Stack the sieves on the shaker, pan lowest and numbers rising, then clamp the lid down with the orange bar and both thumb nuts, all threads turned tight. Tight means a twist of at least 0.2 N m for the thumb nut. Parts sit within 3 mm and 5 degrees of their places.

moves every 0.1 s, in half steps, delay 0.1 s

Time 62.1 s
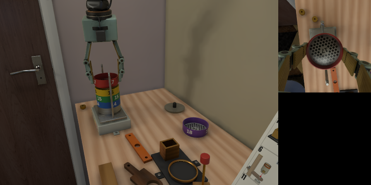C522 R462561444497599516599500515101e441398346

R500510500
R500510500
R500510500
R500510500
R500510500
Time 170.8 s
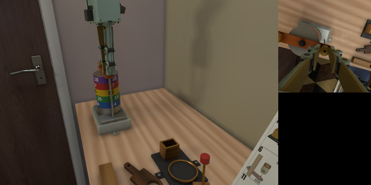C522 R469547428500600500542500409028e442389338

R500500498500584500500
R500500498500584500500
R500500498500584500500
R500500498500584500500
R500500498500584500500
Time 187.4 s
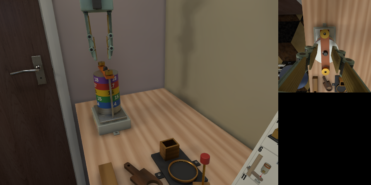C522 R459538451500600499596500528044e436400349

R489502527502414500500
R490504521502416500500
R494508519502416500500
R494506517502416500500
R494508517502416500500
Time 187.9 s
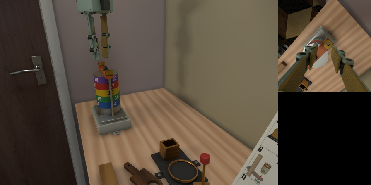C522 R457539458500600500548500588044e435405353

R495510515500416500500
R497516510500416500500
R499518506500416500500
R498518502502416500500
R498516502502416502500
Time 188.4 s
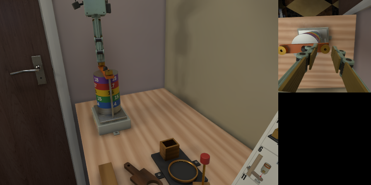C522 R456542461500600499474501597044e434409356

R500514500500416502500
R502516500500416500500
R500516500500416500500
R500510500502430500500
R500506500502462500500
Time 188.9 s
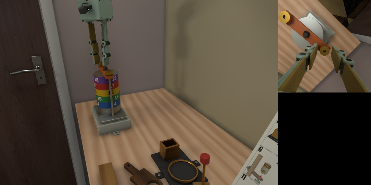C522 R456546461500600500414500552044e435410357

R500502498500490500500
hold
hold
R500500500500500500478
hold
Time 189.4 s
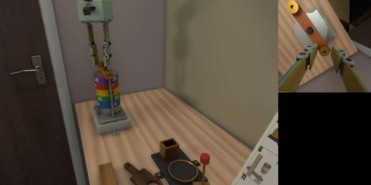C522 R456547461500600500407500537044e435410357

hold
hold
hold
hold
R500500500500516500493
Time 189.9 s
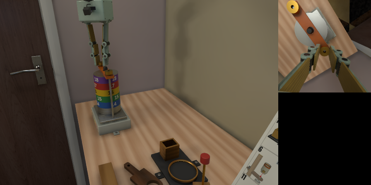C522 R456547461500600500407500536028e435410357

R500500500500548500500
R500500500500574500500
R500500500500582500500
R500500500500584500500
R500500500500584500500
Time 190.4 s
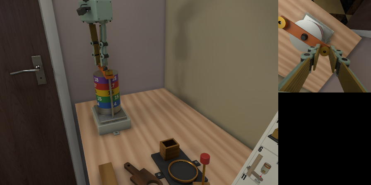C522 R456547461500600500432500573028e435410357

R500500500500584500500
R500500500500584500500
R500500500500584500500
R500500498500584500500
R500500498500584500500
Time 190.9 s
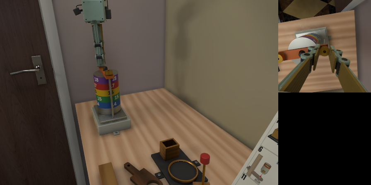C522 R456547461500600500501500600028e435410357

R500500498500584500500
R500500498500584500500
R500500498500584500500
R500500498500584500500
R500500496500584500500
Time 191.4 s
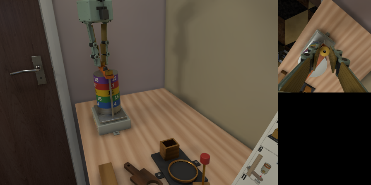C522 R456547461500600500570500572028e435410357

R500500496500584500500
R500500496500584500500
R500500496500584500500
R500500496500584500500
R500500496500584500500
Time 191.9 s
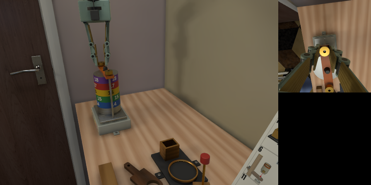C522 R456547461500600500600500496028e435410357

R498500496500584500500
R498500496500584500500
R498500496500582500500
R498500496500584502500
R498500496500584502500
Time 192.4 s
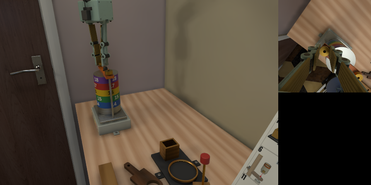C522 R456547461500600500575500434028e435410357

R498500496500584502500
R498500496500584502500
R496500498500584502500
R496500498500584502500
R496500498500584502500
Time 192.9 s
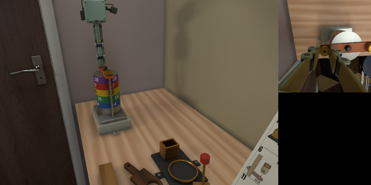C522 R456547461500600500501500400028e435411357

R498500498500578502500
R498500498500556500500
R496500498500538500500
R496500498500530500500
R496500498500528500500
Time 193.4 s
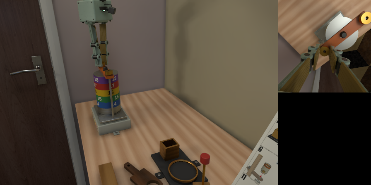C522 R456547461500600500452500412028e435411357

R498500498500528500500
R498500500500528500500
R496500500500528500500
R496500500500528500500
R496500500500528500500
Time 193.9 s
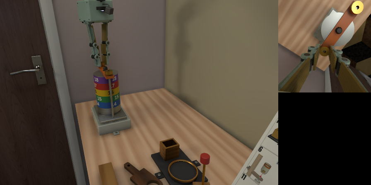C522 R456547461500600500432500427028e435411357

R498500500500528500500
R498500500500530500500
R498500500500530500500
R496500500500528500500
R496500500500528500500
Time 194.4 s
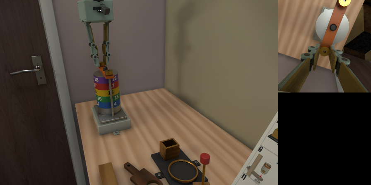C522 R456547461500600500415500447028e435411357

R498500500500530500500
R498500500500546500500
R498500500500568500500
R498500500500572500500
R498500500500544500500
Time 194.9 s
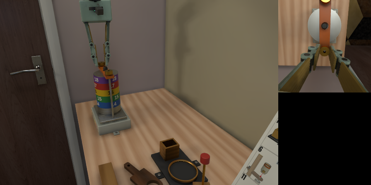C522 R456547461500600500401500483028e435411357

hold
hold
R498500500500500500511
hold
hold
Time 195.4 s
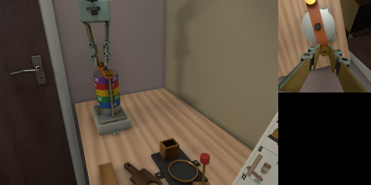C522 R456547461500600500400500502028e435411357

hold
hold
R500500500500476500500
R500500500500444500500
R500500500500422500500
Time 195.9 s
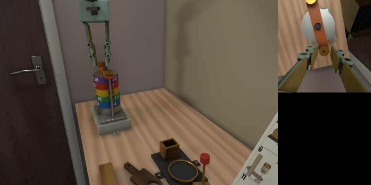C522 R456547461500600500400500491039e435411357

R500500500500416500500
R500500500500416500500
R500500500500416500500
R502500500500416500500
R500500500500416500500
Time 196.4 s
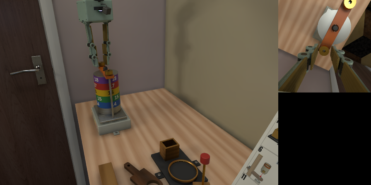C522 R456547461500600500434500425040e434410357

R500500500500416500500
R500500500500416500500
R500500500500416500500
R500500500500416500500
R500500500500418500500
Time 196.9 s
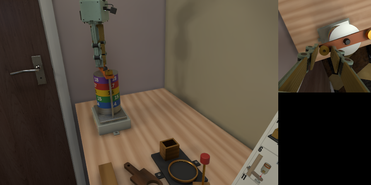C522 R456547461500600500497500400039e434410357

R500500500500418500500
R500500500500416500500
R500500500500416500500
R500500500500416500500
R500498500500416500500
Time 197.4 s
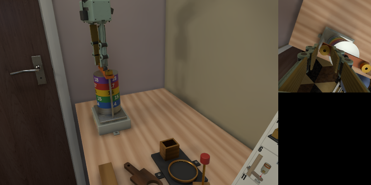C522 R456547461500600500567500425040e434410357

R500500500500416500500
R500500500500416500500
R500500500500416500500
R500500500500416500500
R500500500500418500500
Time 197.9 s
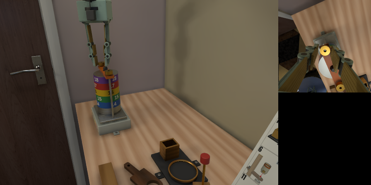C522 R456547461500600500600500492040e435410357

R500500502500418500500
R500500500500416500500
R500500500500416500500
R500500500500416500500
R500500500500416500500
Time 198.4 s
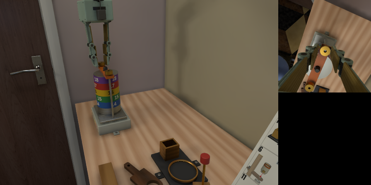C522 R456547461500600500578500563039e435410357

R500500500500424500500
R500500500500454500500
hold
hold
R500500500500500500482
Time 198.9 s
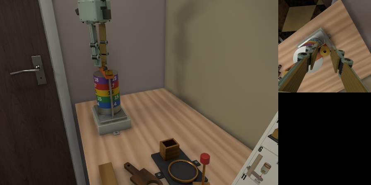C522 R456547461500600500536500593039e435411357

hold
hold
hold
R500500498
hold
